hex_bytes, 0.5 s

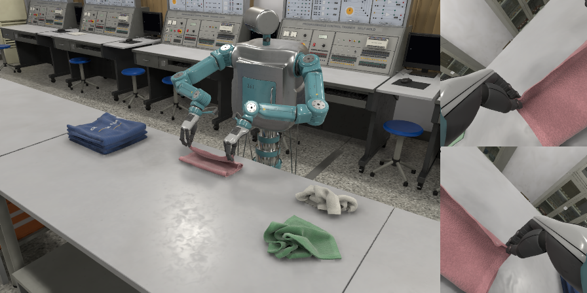R -147 717 1569, -4 100 -6, -59 -7 -80, 0, tips 15 44 124, 21 51 126, 3 52 126. L 41 717 1425, -5 100 -6, 63 7 77, 0, tips 15 -39 125, 22 -50 126, 5 -48 126. Base. Camera 1598, 0 42 91, 100 0 0

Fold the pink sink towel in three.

8078C593CACB80D7FFFFF80080080080080080080080080080073B945532806800FFF800800800800800800800800800800800800
